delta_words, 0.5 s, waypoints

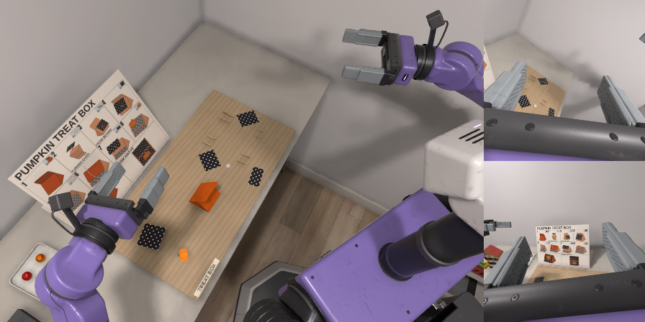R 258 501 518, -98 7 16, 17 5 98, 94. L -147 598 279, 34 16 93, 88 -39 -26, 94. Base. Camera 1074, 7 88 46, 100 -8 0

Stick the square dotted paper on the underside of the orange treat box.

R left 1 down 1 away 2 L right 30 down 148 away 53 tipnear 35 ccw 8 tipright 9 B500500500
